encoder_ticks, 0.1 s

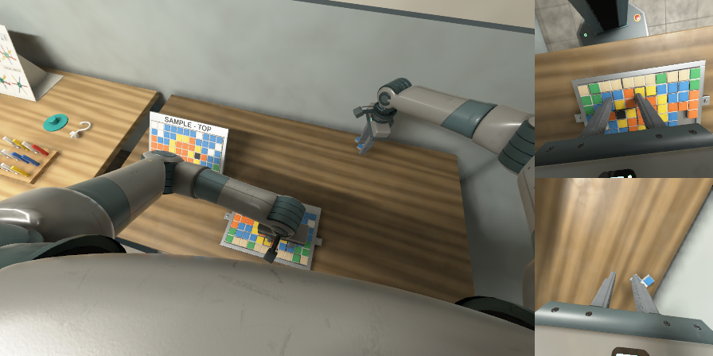R joints 69 34 -94 70 77 -69 -55, 689 -280 58, 1 -2 -100, 100 9 1, 38. L joints 43 15 -97 123 -139 99 99, 286 -8 36, 0 0 -100, 13 99 0, 57. Torso joints 864. Base. Head 9 62. Camera 120 8 770, 47 7 -88, 15 -99 0
2835,2430,973,2848,2924,1260,1421,38,2543,2221,942,3446,471,3172,3177,57,864,0,0,2048,2145,2750

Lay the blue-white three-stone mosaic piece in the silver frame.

2832,2440,993,2869,2915,1236,1734,38,2545,2220,945,3453,476,3179,3180,63,865,0,0,2048,2145,2750
